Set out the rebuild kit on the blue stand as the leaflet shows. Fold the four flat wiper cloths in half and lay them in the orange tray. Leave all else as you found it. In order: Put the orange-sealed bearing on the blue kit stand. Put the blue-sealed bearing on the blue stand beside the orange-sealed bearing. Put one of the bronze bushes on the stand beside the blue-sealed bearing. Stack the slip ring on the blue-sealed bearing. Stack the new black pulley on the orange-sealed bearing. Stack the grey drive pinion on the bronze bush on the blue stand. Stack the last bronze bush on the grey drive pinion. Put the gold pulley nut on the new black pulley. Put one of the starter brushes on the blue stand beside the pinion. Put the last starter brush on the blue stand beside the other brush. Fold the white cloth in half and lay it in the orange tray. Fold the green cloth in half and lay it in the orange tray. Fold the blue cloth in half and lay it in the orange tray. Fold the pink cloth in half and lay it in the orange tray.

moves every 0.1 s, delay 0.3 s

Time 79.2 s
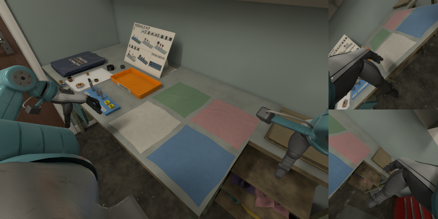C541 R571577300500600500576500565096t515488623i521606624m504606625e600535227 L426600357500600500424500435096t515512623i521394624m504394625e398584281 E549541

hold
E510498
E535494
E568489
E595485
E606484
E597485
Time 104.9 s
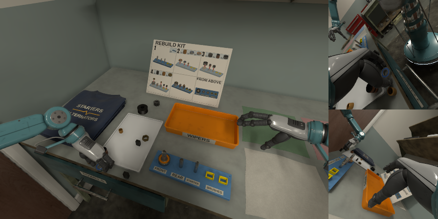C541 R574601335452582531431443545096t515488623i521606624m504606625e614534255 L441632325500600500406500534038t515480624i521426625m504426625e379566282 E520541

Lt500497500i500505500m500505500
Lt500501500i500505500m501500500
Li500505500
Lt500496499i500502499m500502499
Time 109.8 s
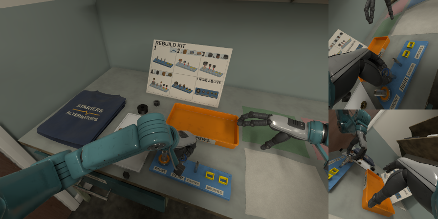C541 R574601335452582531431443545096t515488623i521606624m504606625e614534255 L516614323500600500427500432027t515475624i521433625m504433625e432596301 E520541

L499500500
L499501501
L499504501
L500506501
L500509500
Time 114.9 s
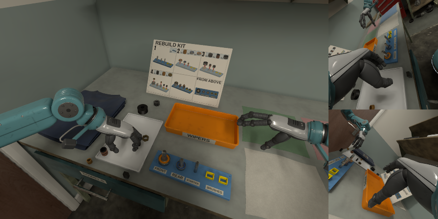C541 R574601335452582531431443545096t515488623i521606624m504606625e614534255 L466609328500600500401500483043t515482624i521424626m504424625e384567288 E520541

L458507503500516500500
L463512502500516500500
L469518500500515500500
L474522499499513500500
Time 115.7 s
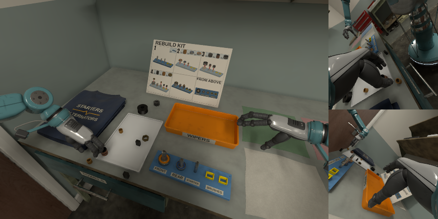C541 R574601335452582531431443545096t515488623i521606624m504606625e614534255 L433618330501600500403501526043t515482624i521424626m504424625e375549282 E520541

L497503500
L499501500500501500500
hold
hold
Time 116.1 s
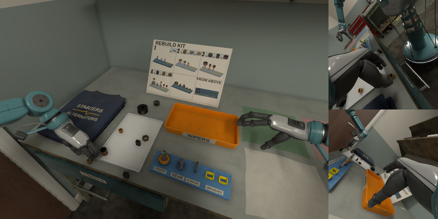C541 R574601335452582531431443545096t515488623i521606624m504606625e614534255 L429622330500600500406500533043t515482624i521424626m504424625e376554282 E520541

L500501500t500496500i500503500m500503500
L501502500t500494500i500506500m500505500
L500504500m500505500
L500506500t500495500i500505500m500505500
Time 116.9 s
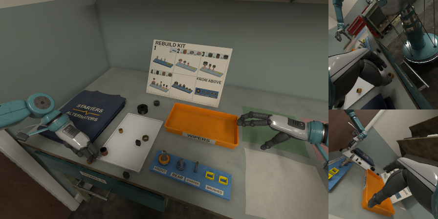C541 R574601335452582531431443545096t515488623i521606624m504606625e614534255 L429624330500600500406500534030t515476624i521431626m504430625e376556282 E520541

L500509500t500501500i500498500m500501500
L500508500
L500507501
L500506501
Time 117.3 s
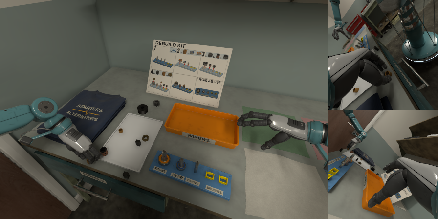C541 R574601335452582531431443545096t515488623i521606624m504606625e614534255 L430628330499600500406499534024t515473624i521434625m504432625e377560282 E520541

L500503500
L500502500
hold
hold
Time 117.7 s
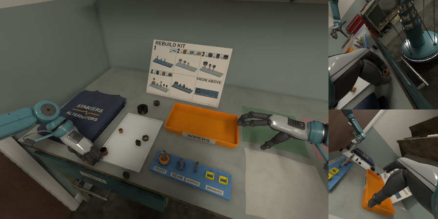C541 R574601335452582531431443545096t515488623i521606624m504606625e614534255 L429631331499600500406499534026t515474624i521432625m504432625e378563282 E520541

hold
Lt500497500i500504500m500504500
hold
Lt500497500i500504500m500504500
Lt500497500i500504500m500504500
Li500504500m500504500
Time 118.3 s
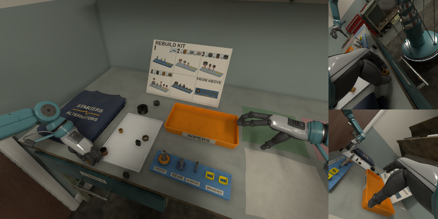C541 R574601335452582531431443545096t515488623i521606624m504606625e614534255 L429632331499600501406499534025t515473624i521433625m504433625e378563282 E520541

Lt500497500i500504500m500504500
Lt500497500i500505500m500504500
Li500503500m500504500
Lt500502500i500499500m500504500
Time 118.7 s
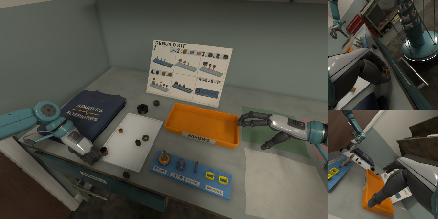C541 R574601335452582531431443545096t515488623i521606624m504606625e614534255 L429632331499600501406499534016t515469624i521438625m504439625e378563282 E520541

Lt500499500i500502499m501500500
Lt500495499i500505499
Lt500491498i500506498m500501499
hold
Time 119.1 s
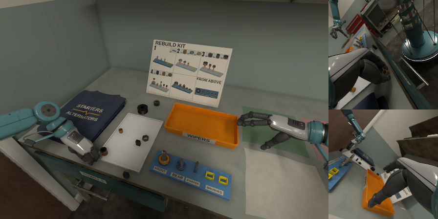C541 R574601335452582531431443545096t515488623i521606624m504606625e614534255 L429632331499600501406499534012t515469624i521440626m504443625e378563282 E520541

Lt501492498m500503499
Li499505499
hold
hold
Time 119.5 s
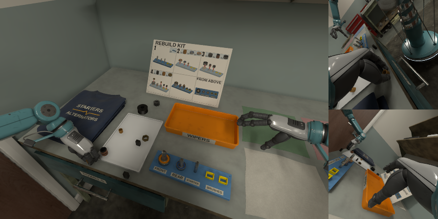C541 R574601335452582531431443545096t515488623i521606624m504606625e614534255 L429632331499600501406499534011t515468624i522442625m504442625e378563282 E520541

L500496500t502492498
L500492500i500506498
L501485500
L503478501t501491498e496482503
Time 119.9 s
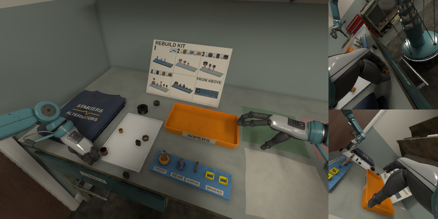C541 R574601335452582531431443545096t515488623i521606624m504606625e614534255 L429632331499600500406499534010t515468624i521442626m504442625e378563282 E520541

L510473501500498500500e496482502
L518473501500495500500e498488502
L525479500499491499500t501491497e500493503
L530485500500488499500e501500502
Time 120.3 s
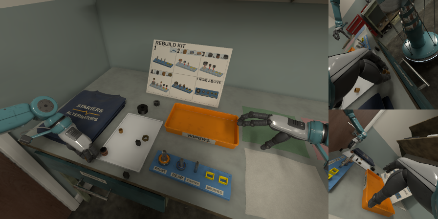C541 R574601335452582531431443545096t515488623i521606624m504606625e614534255 L430626331499600501406499534010t516468624i522442626m504443625e377558282 E520541

L535488500500486499500t501490497i499507498e503507503
L539489500500485499500
L541489500500485499500m500503498
L542489500500486500500
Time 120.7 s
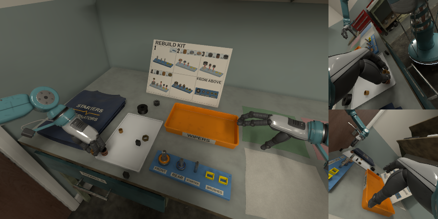C541 R574601335452582531431443545096t515488623i521606624m504606625e614534255 L440616331499600500403499523010t516467624i522442626m504443625e377555283 E520541

L542489500500486500500
L541489499500485499500
L541491497500485499500
L542492496500486499500
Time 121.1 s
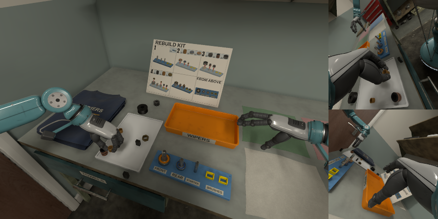C541 R574601335452582531431443545096t515488623i521606624m504606625e615534255 L457611330499600500400499502010t516467624i521442626m504443625e380562286 E520541

L542493496500486499500
L542495495500486500500
L542496493500487500500
L542497492500487500500
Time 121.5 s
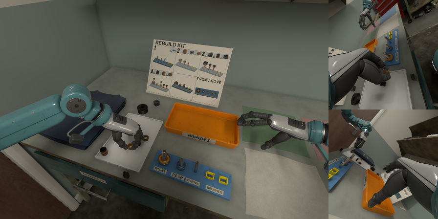C541 R574601335452582531431443545096t515488623i521606624m504606625e615534255 L474607329500600500402500481010t516467624i521442626m504443625e389572293 E520541

L542498492500487499500
L542499491500488499500
L542499491500488500500
L542499491500488500500
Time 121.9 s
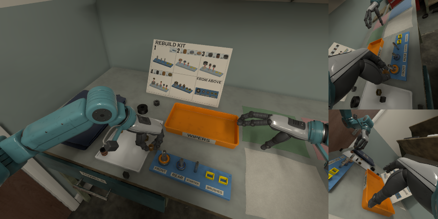C541 R574601335452582531431443545096t515488623i521606624m504606625e614534255 L492606327500600500408500462010t516467624i521442626m504443625e405582300 E520541

L542499491500488500500
L540499491501488500500
L534500492501489500500
L526503493500491500500
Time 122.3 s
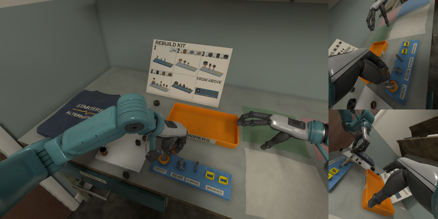C541 R574601335452582531431443545096t515488623i521606624m504606625e614534255 L510605323500600499416500446010t516467624i521442626m504443625e425589305 E520541

L518508496500495500500
L513512497i499508497m500502500
L508511498
L504507499500500499500
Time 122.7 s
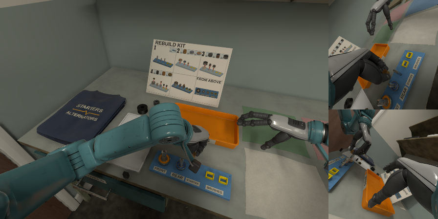C541 R574601335452582531431443545096t515488623i521606624m504606625e614534255 L525606319500600500426500433010t516467624i521442626m504443625e442592306 E520541

L501504500
hold
hold
hold
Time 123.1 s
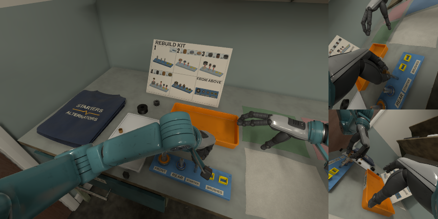C541 R574601335452582531431443545096t515488623i521606624m504606625e614534255 L529610318500600500427500432010t515467624i521442626m504442625e445593304 E520541

L500501499
L500502499
L499504500
L499506500
L500508500
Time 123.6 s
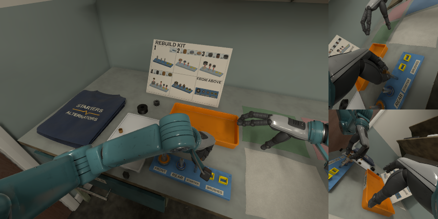C541 R574601335452582531431443545096t515488623i521606624m504606625e614534255 L529610318500600500427500432010t515467624i521442626m504442625e445594304 E520541

L500510500
L500511500
L500511500
L500511500
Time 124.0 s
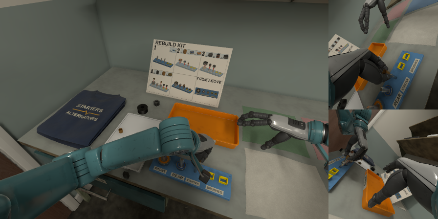C541 R574601334452582531431443545096t515488623i521606624m504606625e614534255 L528613318500600500427500432010t515467624i521442626m504442625e444595303 E520541

L500511500
L500511500
L500512500
L500512500
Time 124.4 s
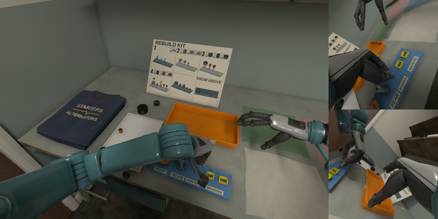C541 R574601335452582531431443545096t515488623i521606624m504606625e614534255 L528618318500600500427500432010t515467624i521442626m504442625e442596301 E520541

L500511500
L500509500
L500509500
L500507500
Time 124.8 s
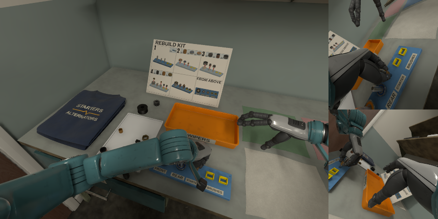C541 R574601335452582531431443545096t515488623i521606624m504606625e614534255 L528623318500600500427500432010t515467624i521442626m504442625e441598300 E520541

L500505500
L500504500
hold
L500501500
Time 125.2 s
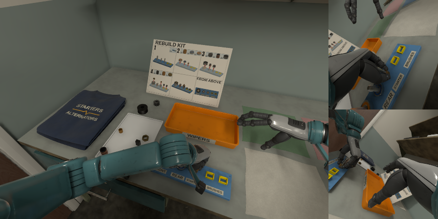C541 R574601335452582531431443545096t515488623i521606624m504606625e614534255 L528626318500600500427500432010t515467624i521442626m504442625e440599298 E520541

hold
hold
Lt501495499i500504499m500501499
Lt501500500i500501500m500501500
Lt500501500i500499500m500499500
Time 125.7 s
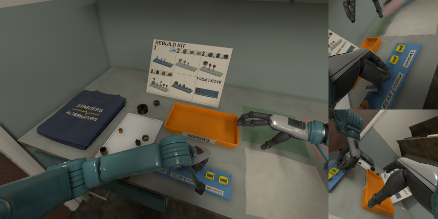C541 R574601335452582531431443545096t515488623i521606624m504606625e614534255 L528627318500600500427500432010t515467624i521442626m504442625e440599298 E520541

Lt500501500i500498500m500498500
Lt500502500i500498500m500497500
Lt500502500i500497500m500497500
Lt500508500i500491500m500490500
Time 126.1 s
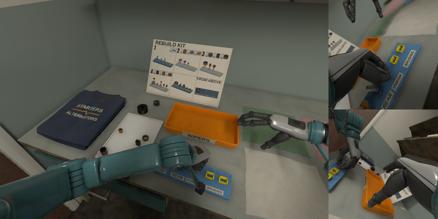C541 R574601335452582531431443545096t515488623i521606624m504606625e614534255 L528627318500600500427500432013t515469624i521441626m504442625e440599298 E520541

Lt500509500i500489500m500488500
Lt500506500
hold
hold
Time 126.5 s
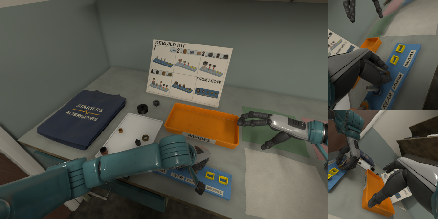C541 R574601335452582531431443545096t515488623i521606624m504606625e614534255 L528627318500600500427500432024t515474624i521434626m504435625e440599298 E520541

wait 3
L500496500
L500492500
L500484500
L500476500
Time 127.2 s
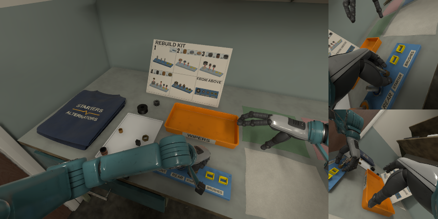C541 R574601335452582531431443545096t515488623i521606624m504606625e614534255 L528627318500600500427500432035t515478624i521428626m504428625e440599298 E520541

L500467500
L498462501e509486515
L487466503
L475475506
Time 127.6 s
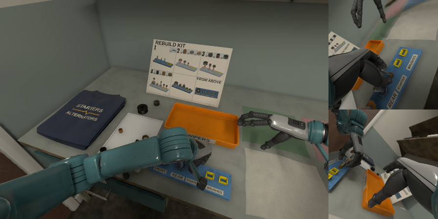C541 R574601335452582531431443545096t515488623i521606624m504606625e614534255 L528619318501600500427500432035t515478624i521428626m504428625e441598300 E520541

L464487508
L459496509
L458501510
L458502510500500501500
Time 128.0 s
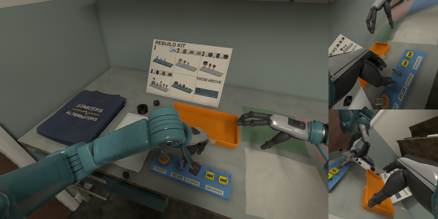C541 R574601335452582531431443545096t515488623i521606624m504606625e614534255 L521606320501600500427501432035t515478624i521428626m504428625e440593305 E520541

L458501510
L457500510
L457501510
L457501509
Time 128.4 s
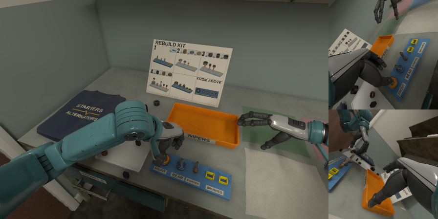C541 R574601334452582531431443545096t515488623i521606624m504606625e614534255 L506606324500600500427500432035t515478624i521428626m504428625e422591303 E520541

L458501510
L457501510
L457501510
L457501510
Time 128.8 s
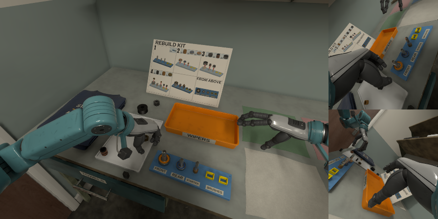C541 R574601334452582531431443545096t515488623i521606624m504606625e615534255 L485606328500600500427500432035t515478624i521428626m504428625e403584297 E520541

L458501510
L457502510e468440482
L458504509
L460509509
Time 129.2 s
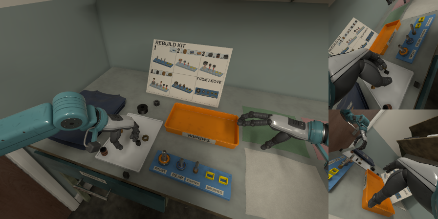C541 R574601334452582531431443545096t515488623i521606624m504606625e615534255 L467607333500600500427500432035t515478624i521428626m504428625e385571288 E520541

L466518508
L472527507
L480532505
L487532503
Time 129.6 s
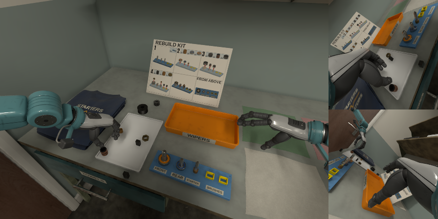C541 R574600335452582531431443545096t515488623i521606624m504606625e615534255 L450610337500600500427500432035t515478624i521428626m504428625e375541283 E520541

L494527502
L498521501
L500514500
L500509500
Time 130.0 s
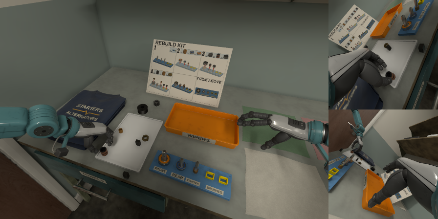C541 R574601334452582531431443545096t515488623i521606624m504606625e615534255 L442623339500600500427500432035t515478624i521428626m504428625e375539283 E520541

hold
L500501500
hold
hold
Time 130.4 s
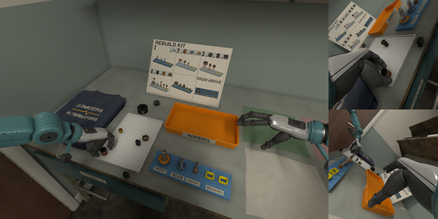C541 R574601334452582531431443545096t515488623i521606624m504606625e614534255 L442628339500600500427500432035t515478624i521428626m504428625e375547282 E520541

Lt500494500i500507500m500505500
hold
Lt500494500i500508499m500505500
Lt500495500i500508499m500506500
Lt500496500m500505500
Lt500501500i500501500m500506500
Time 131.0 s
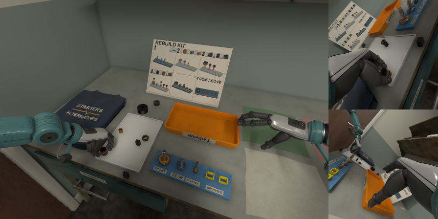C541 R574601335452582531431443545096t515488623i521606624m504606625e614534255 L442628339500600500427500432027t515474625i521433626m504431626e375547282 E520541

Li500499500m500506500
Lt500495499i500503499m500501499
Lt501489498i500506499m500501499
Lt501488498
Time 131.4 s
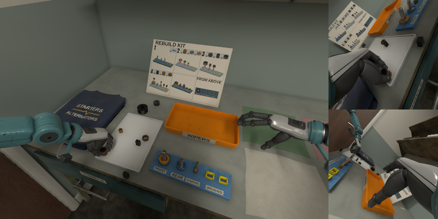C541 R574601335452582531431443545096t515488623i521606624m504606625e614534255 L442628339500600500427500432020t515472625i521437626m504437626e375547282 E520541

Lt501489497i499507498m501502499
Lm501503498
Li499508497
Lt501489497
